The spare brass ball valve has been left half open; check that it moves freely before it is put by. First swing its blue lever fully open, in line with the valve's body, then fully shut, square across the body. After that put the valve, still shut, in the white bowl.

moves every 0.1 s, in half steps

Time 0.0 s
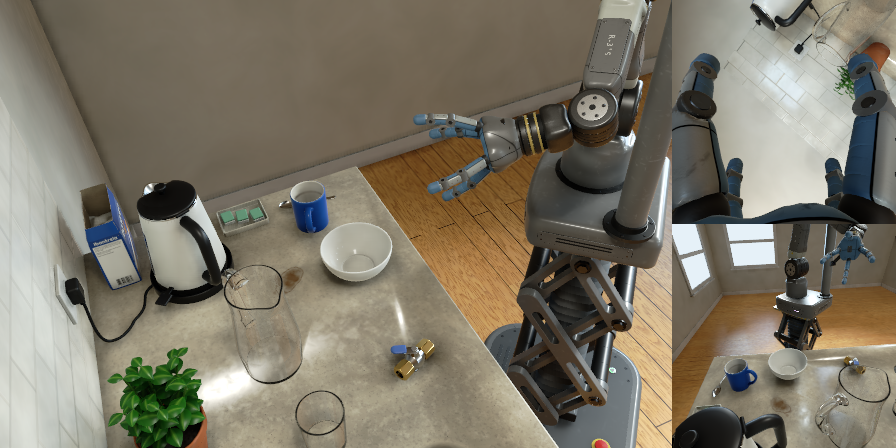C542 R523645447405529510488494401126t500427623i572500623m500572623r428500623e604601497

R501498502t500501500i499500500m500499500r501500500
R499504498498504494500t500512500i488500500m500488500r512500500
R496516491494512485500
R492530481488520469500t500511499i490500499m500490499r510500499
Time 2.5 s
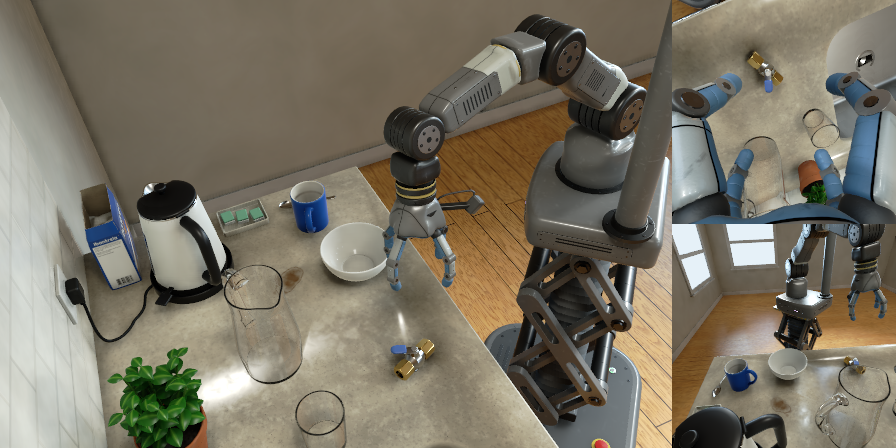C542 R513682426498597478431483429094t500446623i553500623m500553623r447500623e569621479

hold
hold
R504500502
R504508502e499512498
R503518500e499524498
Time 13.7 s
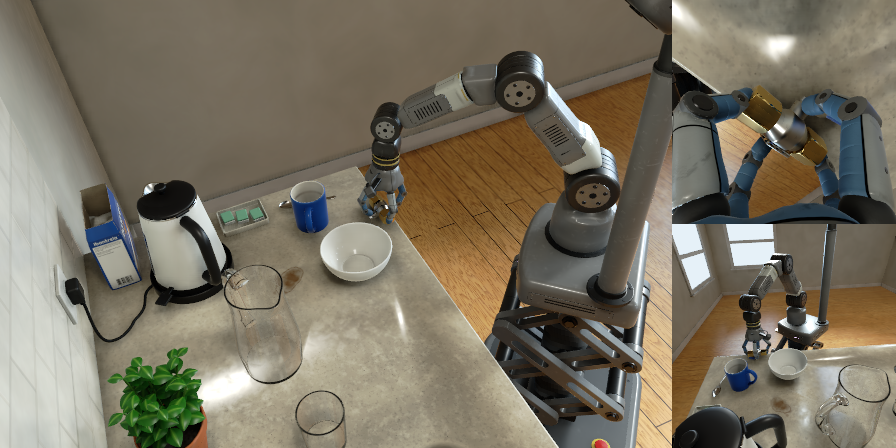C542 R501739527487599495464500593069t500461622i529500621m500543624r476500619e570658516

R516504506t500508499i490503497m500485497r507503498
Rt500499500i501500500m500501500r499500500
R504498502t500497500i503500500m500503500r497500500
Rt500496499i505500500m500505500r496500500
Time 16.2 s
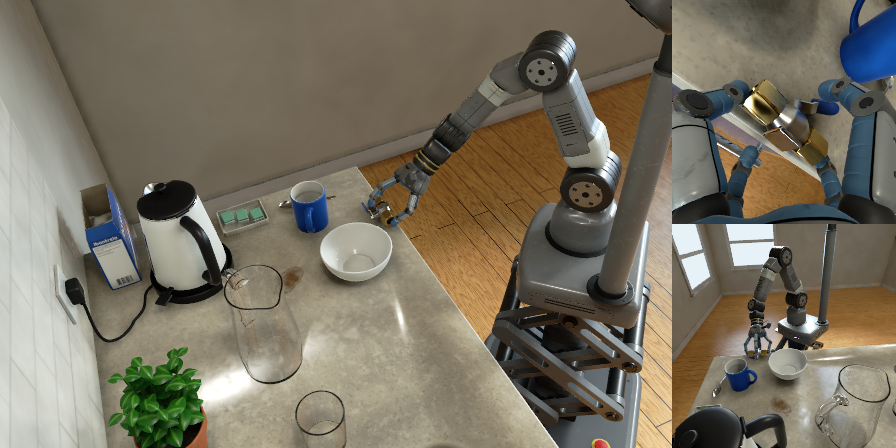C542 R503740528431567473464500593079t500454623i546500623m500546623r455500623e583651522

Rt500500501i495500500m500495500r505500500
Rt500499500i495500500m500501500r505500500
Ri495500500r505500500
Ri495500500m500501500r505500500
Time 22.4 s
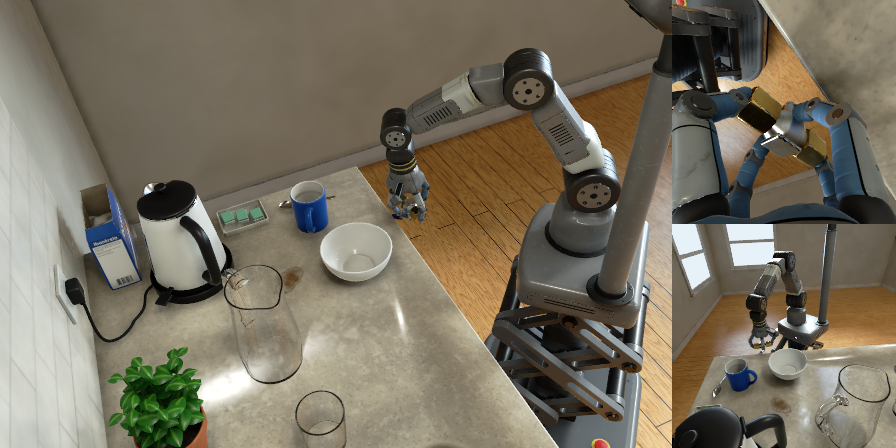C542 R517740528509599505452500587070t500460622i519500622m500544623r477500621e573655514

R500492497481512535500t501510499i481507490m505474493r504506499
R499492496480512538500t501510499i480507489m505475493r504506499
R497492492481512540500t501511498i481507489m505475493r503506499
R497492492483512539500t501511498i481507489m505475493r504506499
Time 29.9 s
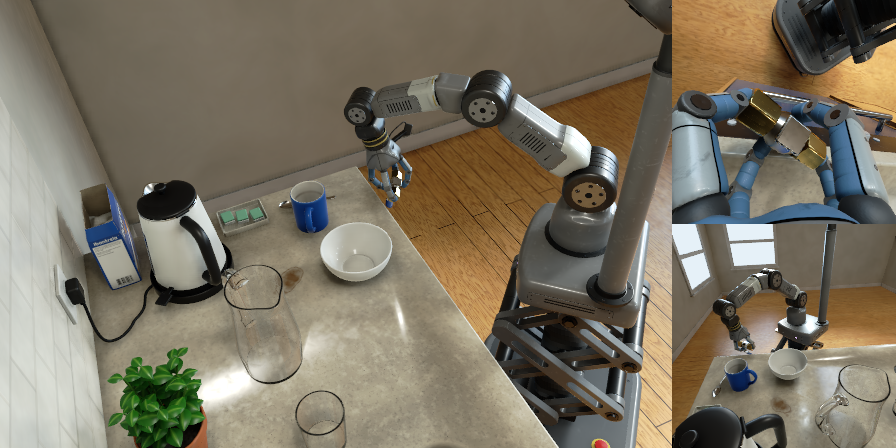C542 R509739548526596496485500401069t500462621i518500622m500544623r477500620e557672527

R483494497501504516500i483500490m500473494r516500492
R486492498503506525500t500512499m500474494
R486494498505508531500i483500491m500475494
R489496498506510537500r514499493
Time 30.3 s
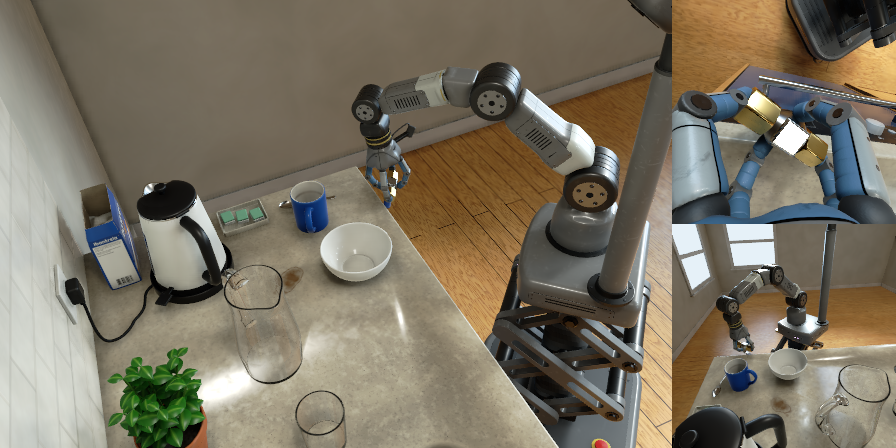C542 R507739548512599498482500402070t500460622i520500621m500543623r478500620e562667526

R492496499507510541500i484499493m501476494r514499493
R496496498507510541500i483499492m501477494r512499494
R499496498509510540500i483499493m501478495r511499495
R497496500507510534500i480499491m502478495r510499495
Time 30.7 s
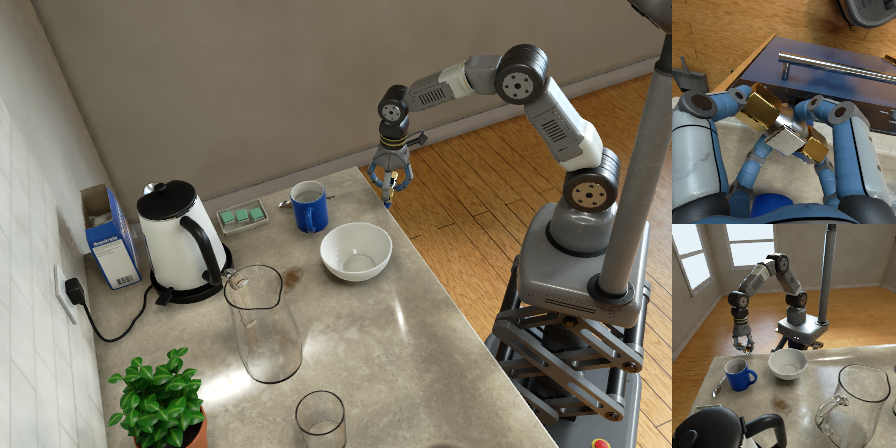C542 R506739548485599504476501403070t500459622i522500622m500542623r480500619e573657522

R500496500506508525500i481498491m502478495r510498495
R498496501501506516500i481498492m502478495r510498495
R496496501i482498492m503478495r510498495
R493496500501502504500i482498493m503478495r510498495
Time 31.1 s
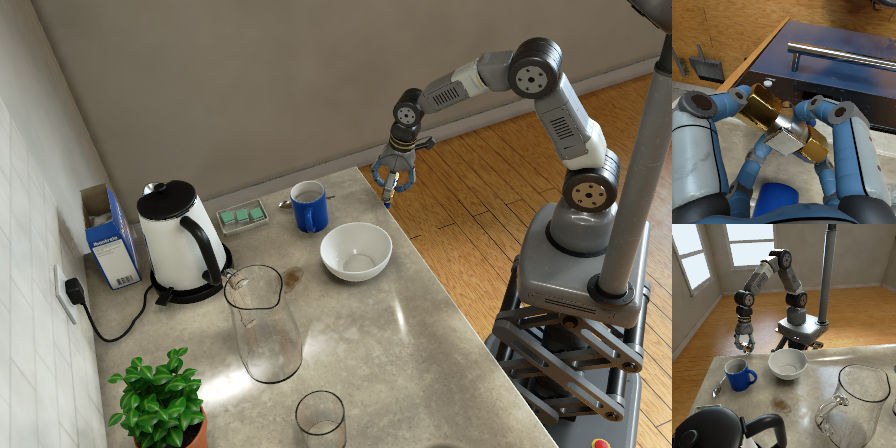C542 R507739548475597507473500404070t500459622i521500621m500542623r480500619e577654521

Ri482498493m503479495r510498495
Ri482497493m504479495r510497495
Rt500519496i477497489m504473493r514497493
R493496500t500529490i466497478m504459483r526497483
Rt500532488i463497474m504456480r528497480
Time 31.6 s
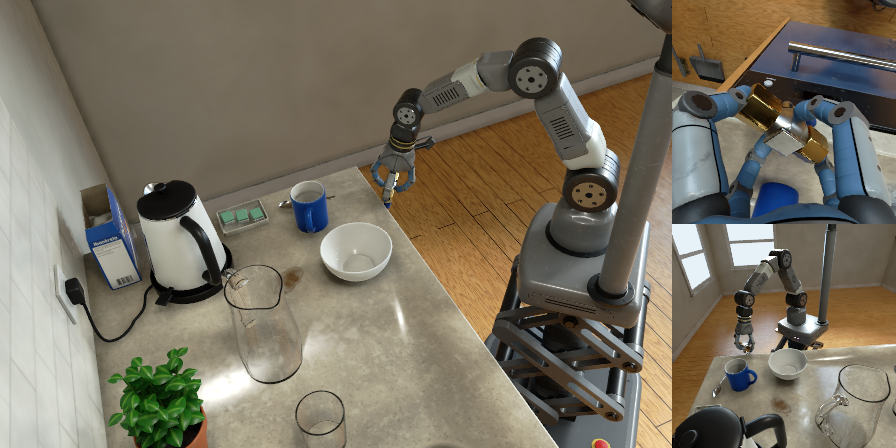C542 R506739548475597507474500404069t500460622i521500621m500542623r480500619e577654521

R488496501501504509500t500531489i463497474m504456480r528497480
R487496502503504518500i463497474m504456479r527497480
R484496501504508524500i463497475m504456480r527497481
R479498505507514527500i465497477m504456480r527497481
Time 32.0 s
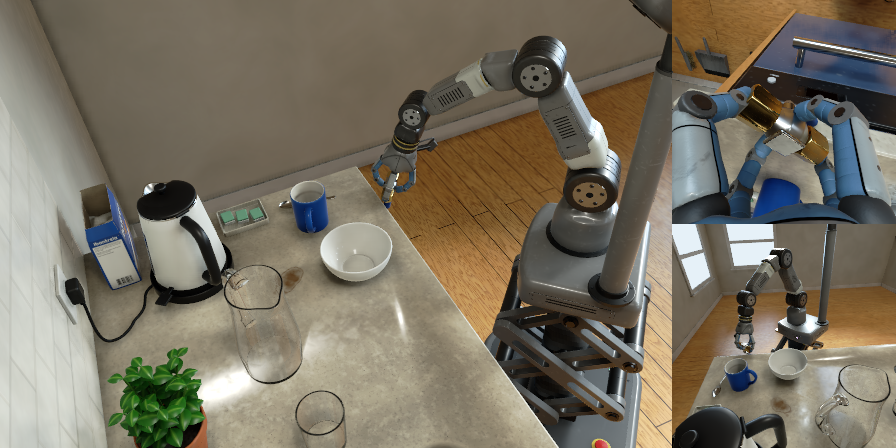C542 R506739548468594509473500404069t500460622i521500621m500542623r481500619e579653520

R476498507506522525500i463500473m500454478r528500480
R476498507502528520500
R477498506501532516500
R479498508499536513500
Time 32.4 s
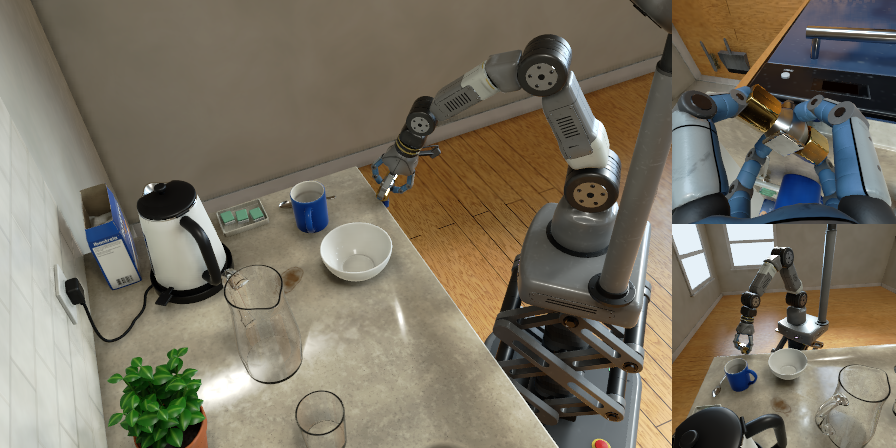C542 R505739550461590517458499409069t500460622i521500620m500542623r481500619e580652519

R479498508498536511500
R479498508498536514500
R480498507498538514500
R480498507498538514500
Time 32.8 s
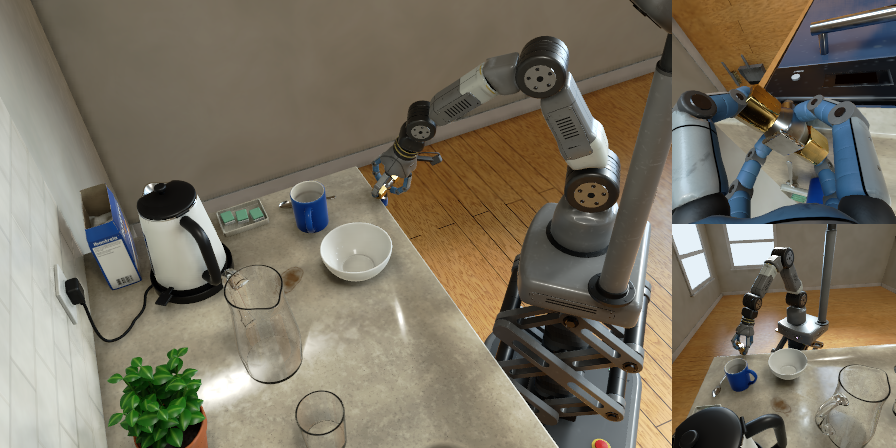C542 R504739551463589525438496422069t500460622i521500620m500542623r481500619e579653518

R479498505498536514500
R479498505498536514500
R480498507498536514500
R481496504498536514500
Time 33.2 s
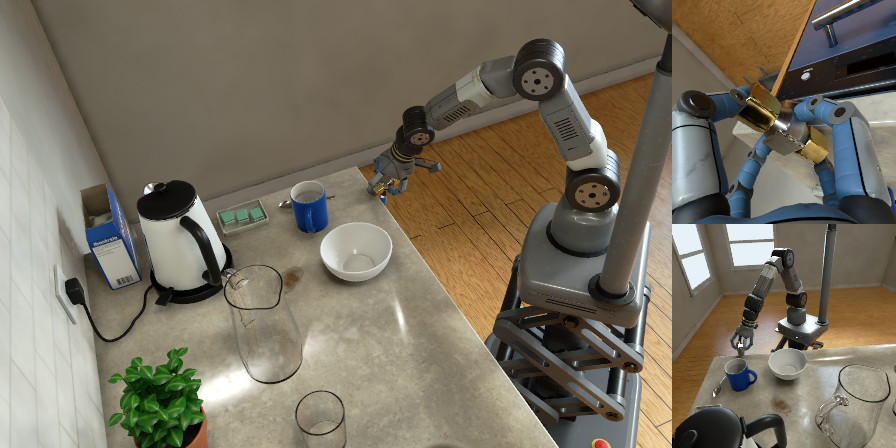C542 R504740552466588532422492439069t500460622i521500620m500542623r481500619e577653518

R481496504499536516500
R481494504499536516500
R481494504497534517500
R482494503498534518500
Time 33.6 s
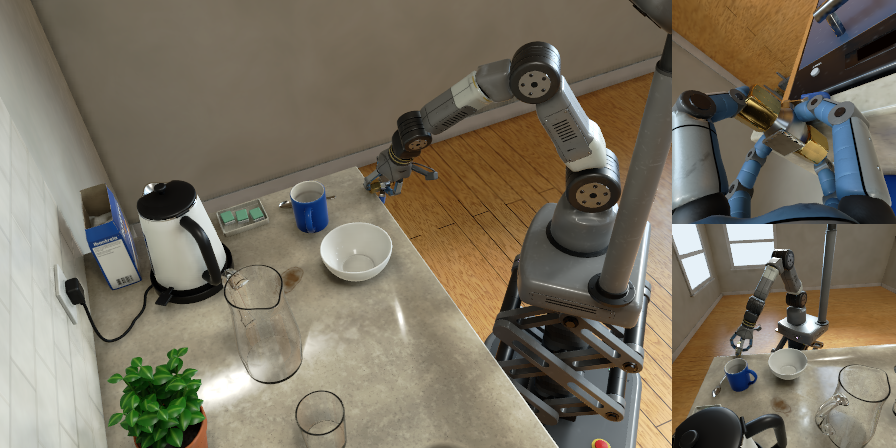C542 R503740553469587539410487458069t500460622i521500621m500542623r481500619e576654517

R482494503499530516500
R483494500499522513500
R483494500
R483494500500506510500
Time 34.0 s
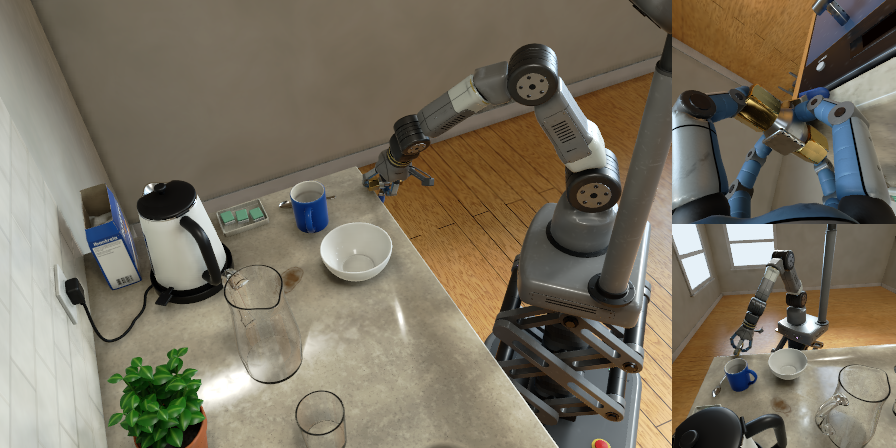C542 R503740554472586543406483471069t500460622i521500621m500542623r481500619e575655516

hold
hold
R480494499499514508500
R478494500499524508500
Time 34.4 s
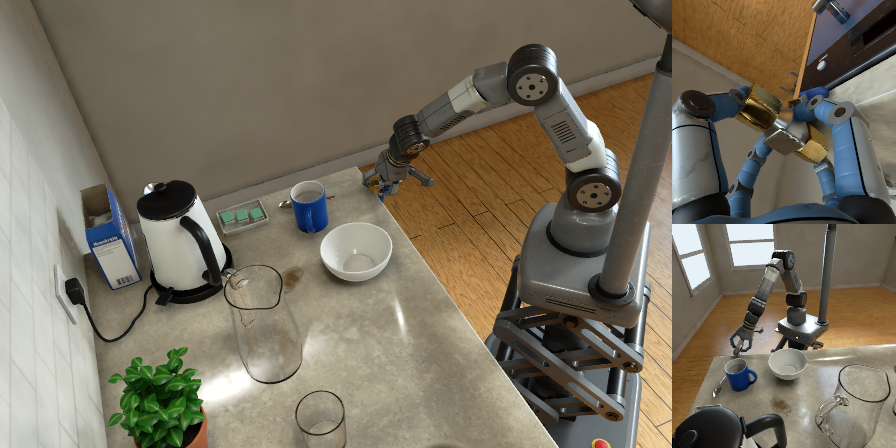C542 R503740554473586544405483475069t500460622i521500621m500542623r481500619e574655516

R476496500498528511500
R474496501498528511500
R474496501500528510500
R476496500500526510500
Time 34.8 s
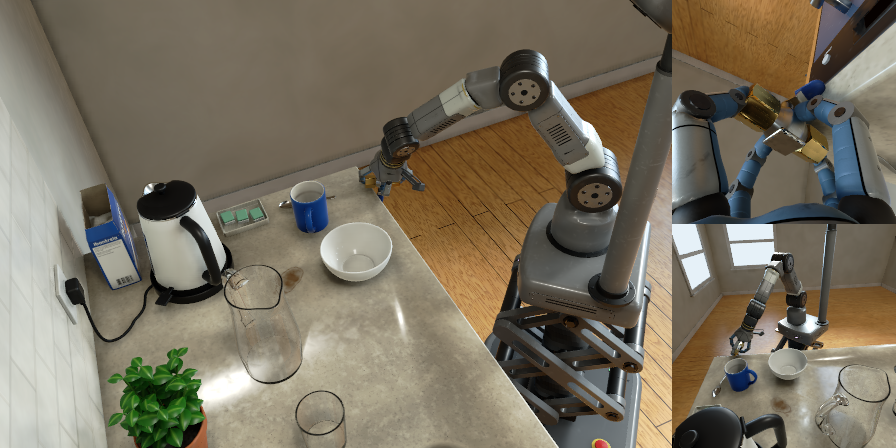C542 R502740555480586548402481493069t500459622i521500621m500542623r481500619e570658516

R479496498499518508500
R482498498499508508500
hold
R483498500
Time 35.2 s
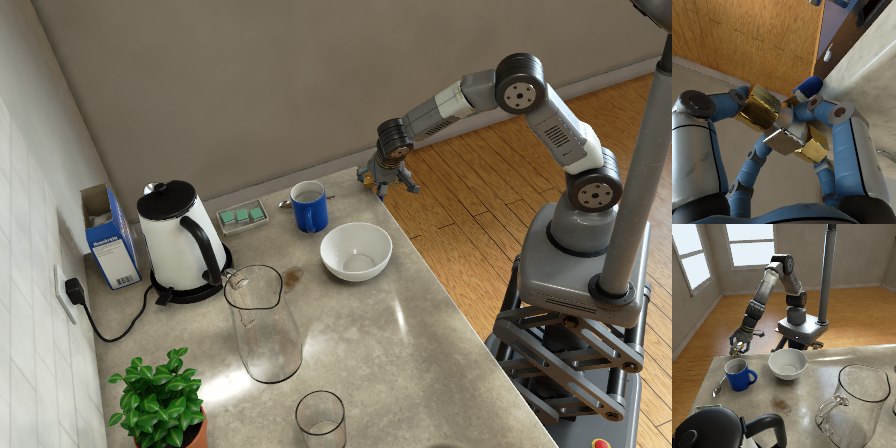C542 R501740555483586548402481500069t500460622i521500621m500542623r481500619e569659516

hold
R478498500
R477498502
R477498502
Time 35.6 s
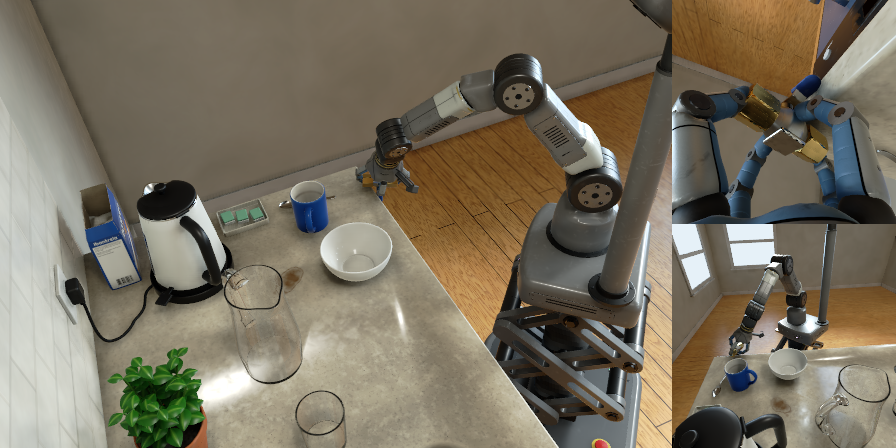C542 R501740555484586548402481500069t500459622i521500621m500541623r481500619e568659516

hold
hold
R478496500
R475496503
hold
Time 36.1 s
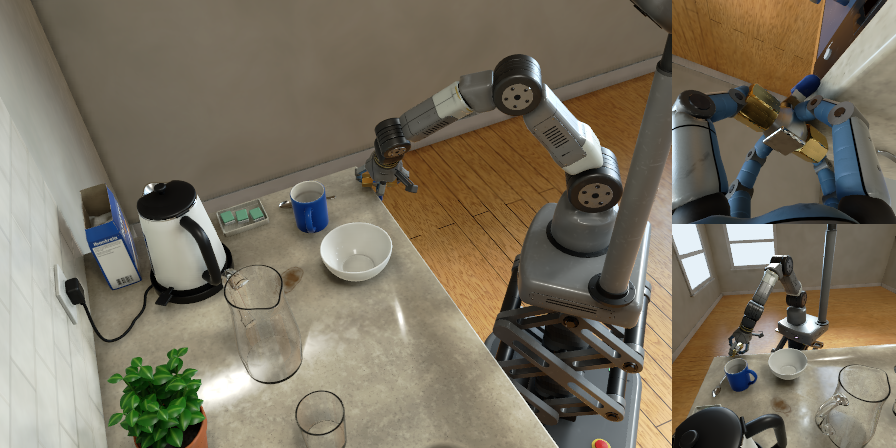C542 R500740555484586548402482500069t500459622i521500621m500541623r481500619e568660516

R477496499
hold
hold
R484490501
R491482501498504511500
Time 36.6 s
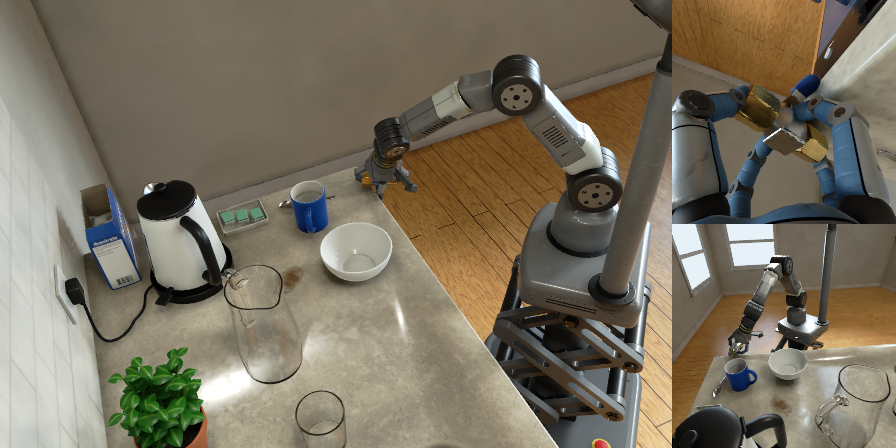C542 R500739556484586548402482500069t500459622i521500621m500541623r481500619e568659516

R497464492494506512500
R498446477487508509500i463500472r527500482
R493432451477512509500
R484428428470516509500
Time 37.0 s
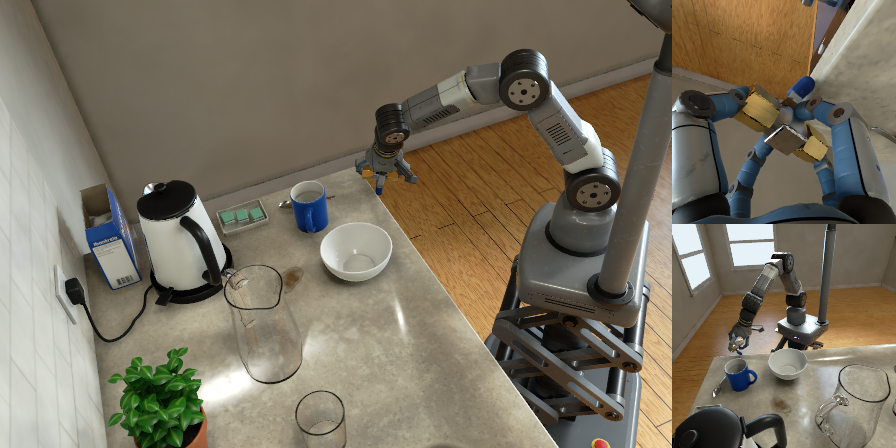C542 R501731552485590542402480507069t500459622i521500622m500541623r481500618e572656515

R476430409468516510500
R485444408469516505500
R488448409468516503500
R488452406465516502500
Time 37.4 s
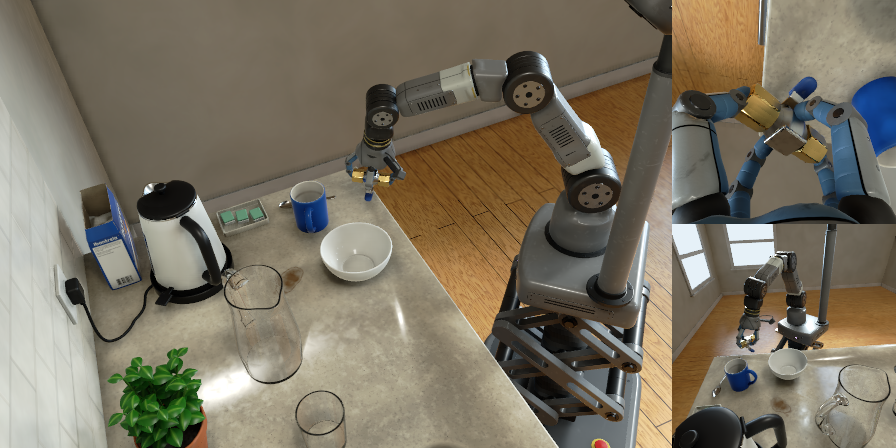C542 R496719532485596523405479523069t500460622i520500622m500542623r481500618e572656512

R487462404465518502500
R487472401462518502500
R487482397461518503500
R487488397460520501500
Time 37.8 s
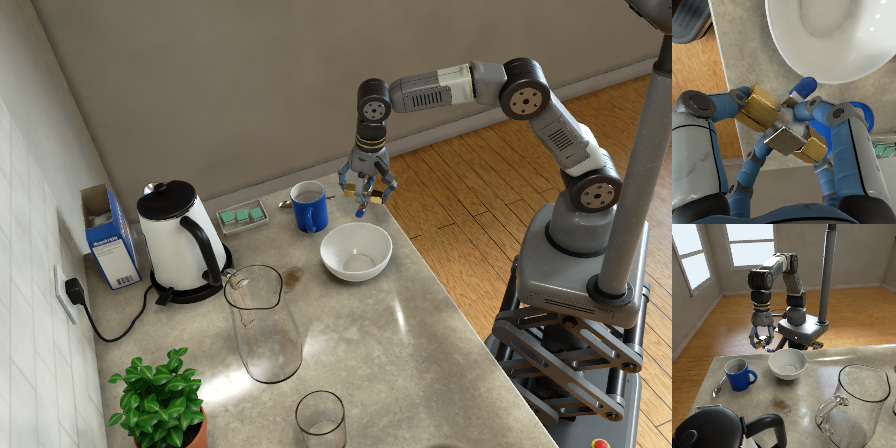C542 R492714510484599498409486539069t500460622i520500622m500542623r481500618e569658509

R487492397460520501500
R487496401461520503500
R491496421467516501500
R494496443474512501500
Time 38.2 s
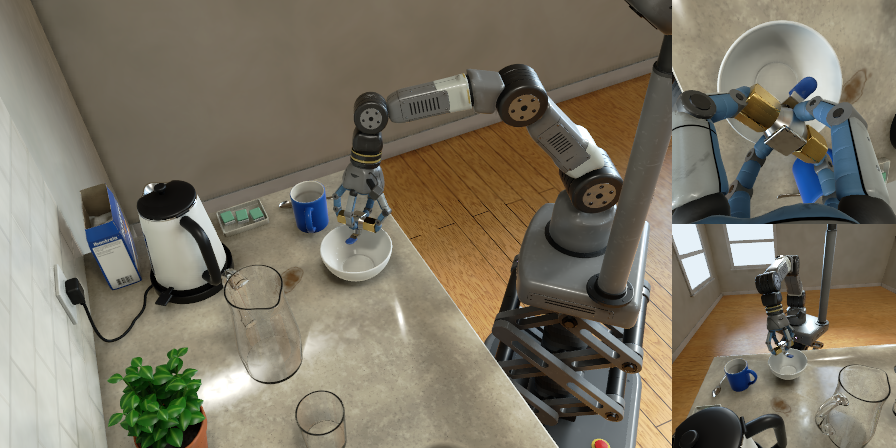C542 R488714490481595475416497554069t500460622i520500622m500542623r481500618e568659507

R498494470
R500494490494502502500
hold
hold
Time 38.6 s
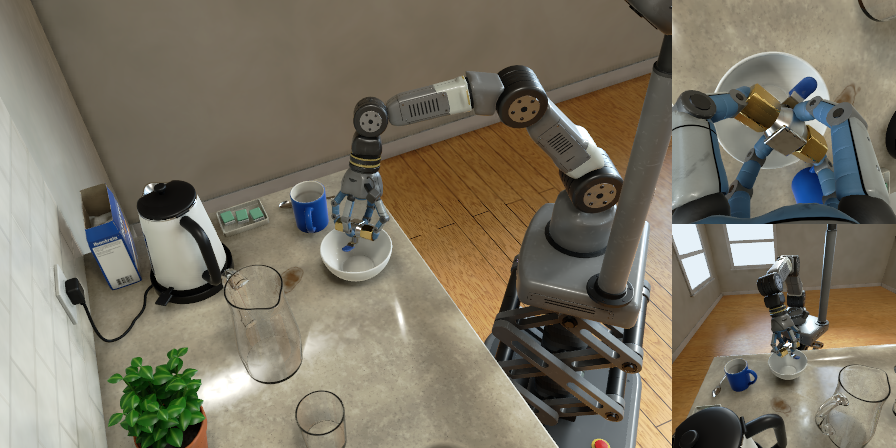C542 R487713485479593469417500556069t500460622i520500622m500542623r481500618e567659506

hold
hold
R504496502
Rt500530490r529501481
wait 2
R502510503t500526493i468501478m499460484r524501487
R501528504497500502500t500522495i471501482m499464487r520501490
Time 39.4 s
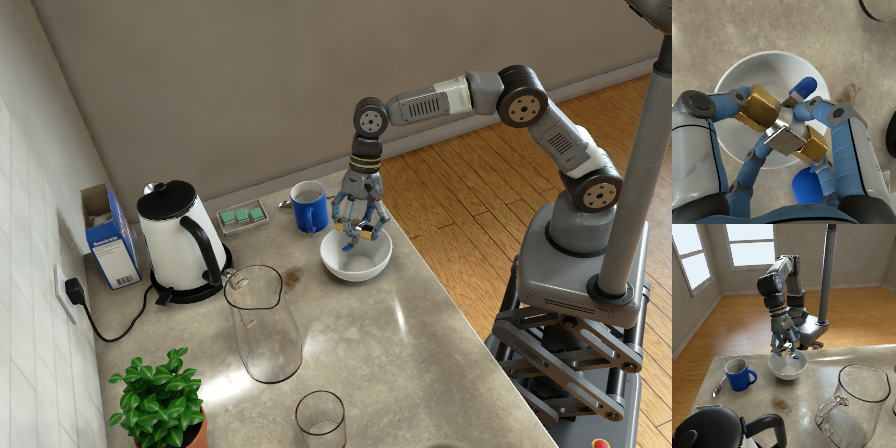C542 R487714485479593469417500556069t500460621i520500622m500542623r480500618e567659506

R499546506495500503500t500520496i474501485m499468489r518501492
R501556504495500503500t500518496i476501486m499470490r516501492
R502558503497500502500t500516497i478501487m499472491r515501493
R502552503497500502500i479501488m499473492r514501493
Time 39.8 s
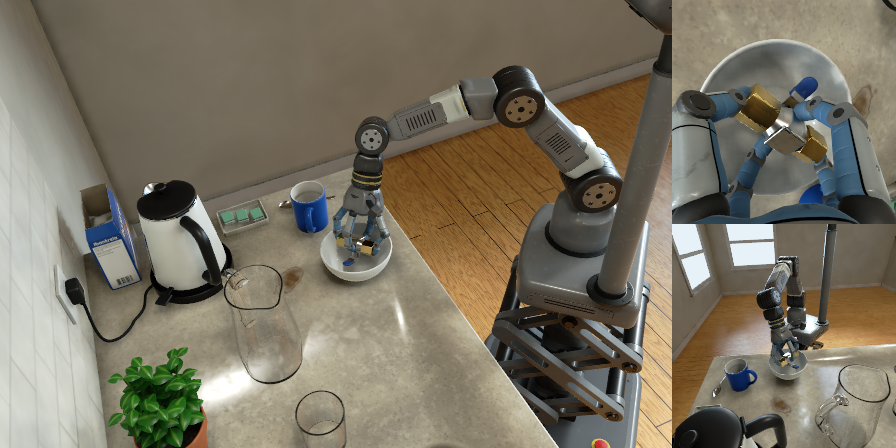C542 R487726486477591466417500556069t500460622i521500622m500542623r480500619e566660507

R504544502t500515498i480501489m499474493r514501494
R505532504t500514498i480501490m499475493r513501494
R505518504i481501490m499476493r513501494
R506510505i481501490m499476493r512501494
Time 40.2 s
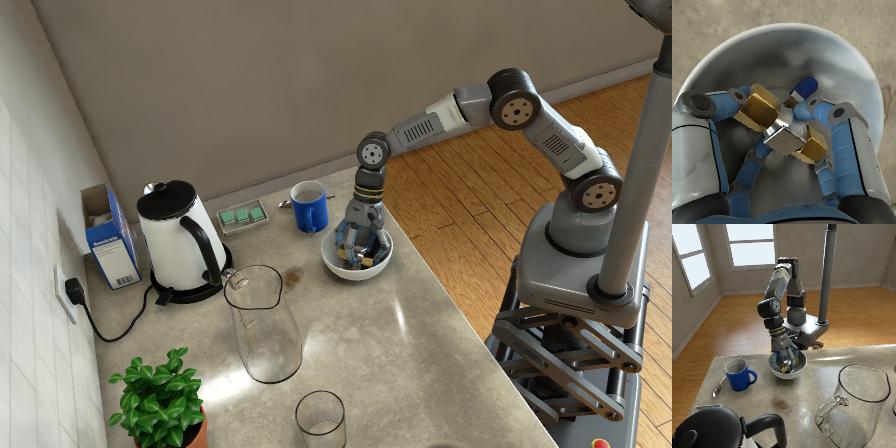C542 R487733486476591465417500556069t500460622i521500622m500542623r480500619e565661507

Ri481501491m499476494r512501495
Rt500513498i481501491m499476494r512501495
Ri482501491m499477494r511501495
Ri482501491m499476494r512501495
R505510504t500510499i486501494m499482496r509501496
R503510500502500499500t500503500i495500498m500494499r503500499
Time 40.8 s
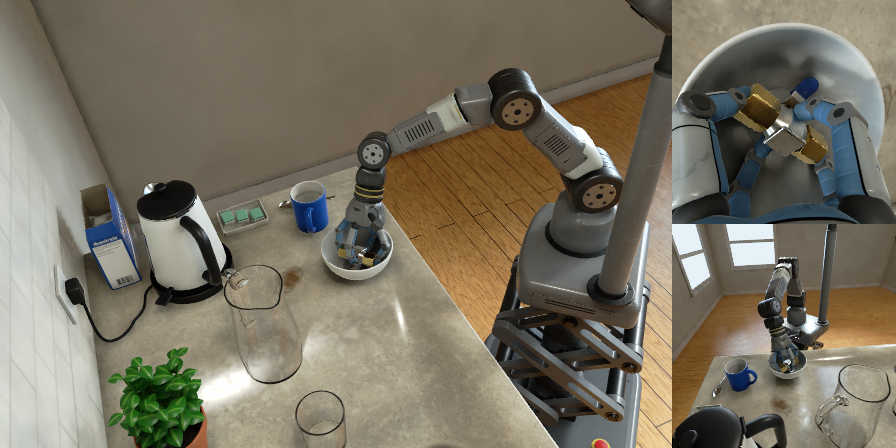C542 R487734486476591465417500556069t500460622i521500622m500542623r480500619e565661507

R502510499503500498500t500499500i501500500m500501500r499500500
R499508496504500495500t500497500i503500500m500503500r497500500
R498504494504500495500t500499500i500500499m500501500r499500500
R497498495t500497500i502500500m500502500r497500500
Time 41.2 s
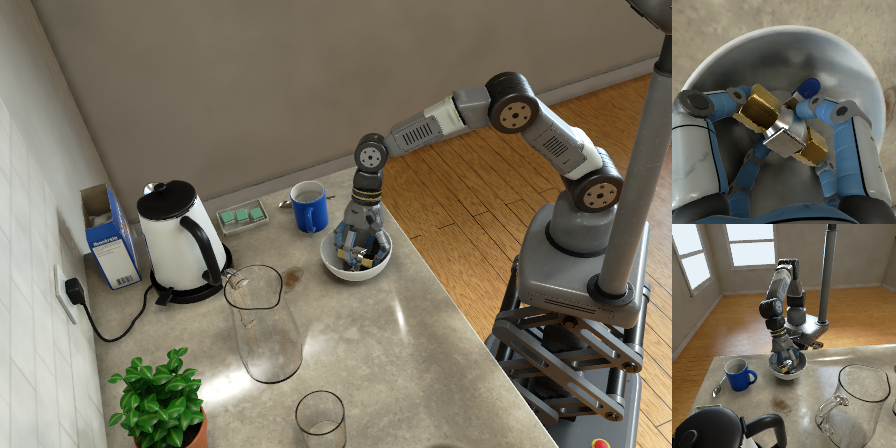C542 R486734486479593469417500556072t500459621i523500622m500544623r478500619e564662506

R499492496t500489501i515500501m500510500r483500502
R500484497t500483501i527500501m500515499r470500502
R503476500t500486501m500513500r474500503
R505462504t500496501i516500500m500507500r481500501
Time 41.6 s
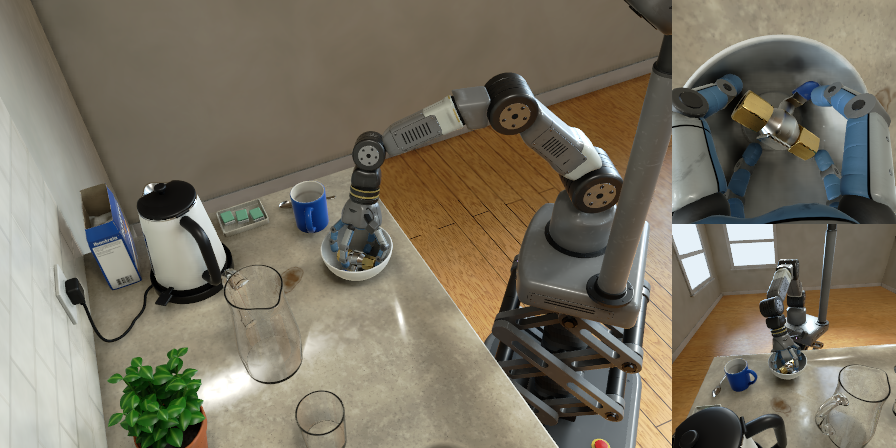C542 R486732485479593469417500556097t500446623i543500623m500556623r456500623e564662506

R506448505t500496501i511500500m500502500r484500500
R506434508t500496500i509500500r487500499
R507426510t500499500i507500500m500498500r495500500
R510420515t500501500r500500501
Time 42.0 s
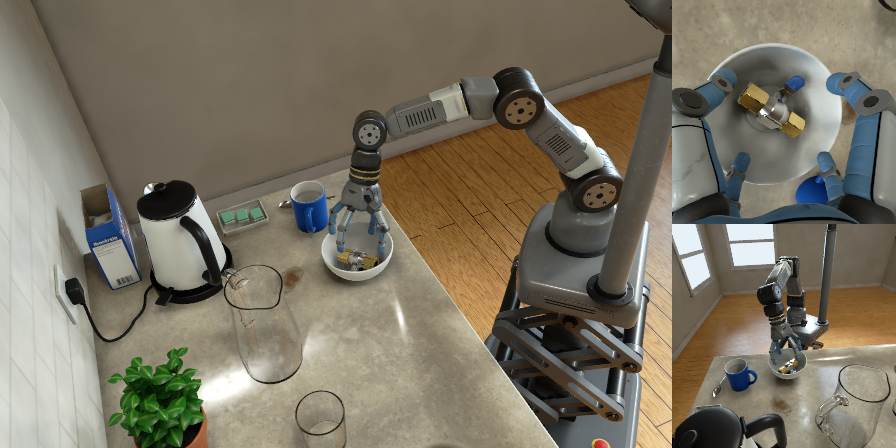C542 R487719486479593469417500556103t500441623i555500623m500558623r441500623e567660507

R514420520r502500501
R514432520r502500500
R510450515
R506472508
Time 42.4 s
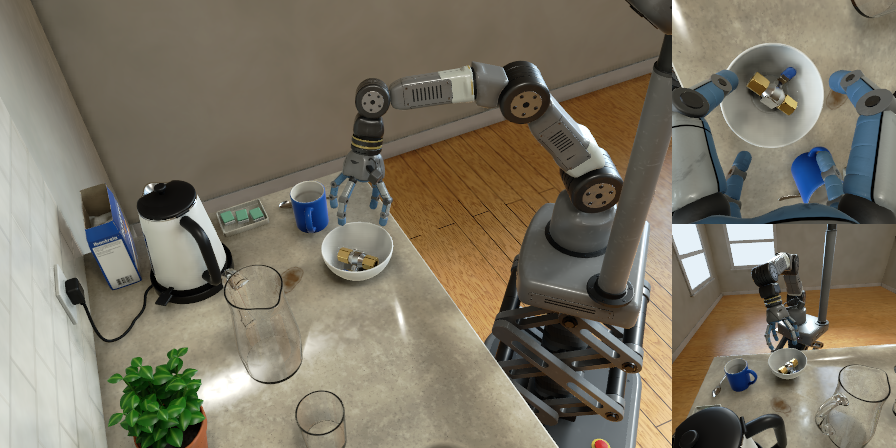C542 R489705490479593469417500556101t500443623i556500623m500557623r443500623e569658508

hold
hold
hold
hold
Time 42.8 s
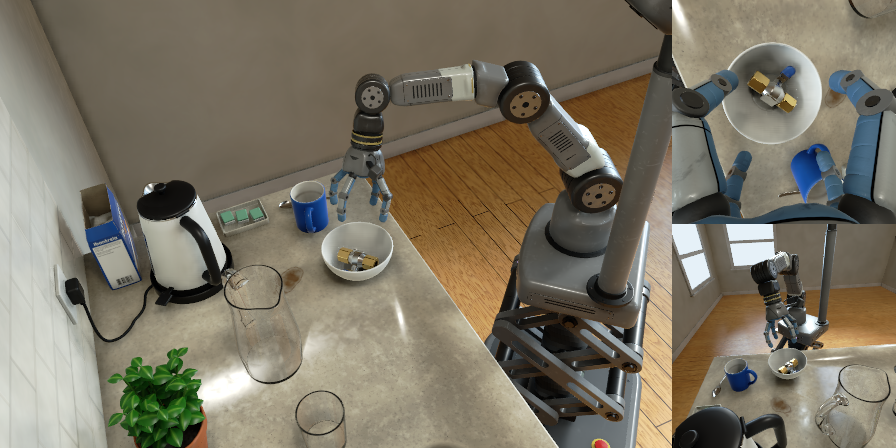C542 R489704490479593469417500556101t500443623i556500623m500557623r443500623e569658508

hold
hold
hold
hold
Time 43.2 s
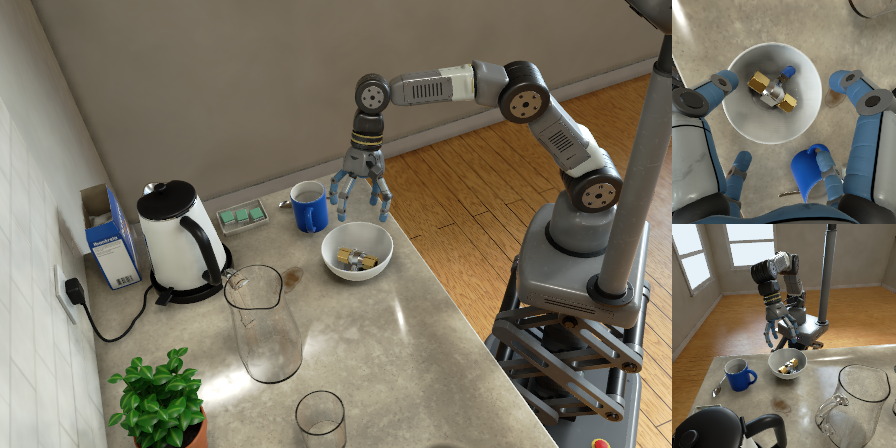C542 R489704490479593469417500556101t500443623i556500623m500557623r443500623e569658508

done
